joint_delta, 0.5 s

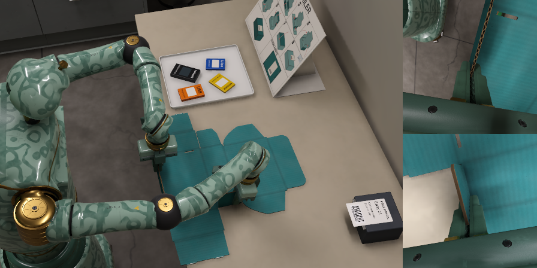R joints 98 10 -83 41 130 -123 72, 637 -142 28, -20 1 -98, -3 100 1, 3. L joints 107 14 -94 105 129 -104 36, 425 1 61, -8 0 -100, 100 4 -8, 3. Torso joints 214. Base. Camera 387 -1004 1483, 11 61 -79, 98 -20 -2

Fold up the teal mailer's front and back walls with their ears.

R509666499879355635632501 L499501498496511498498497 B500500500
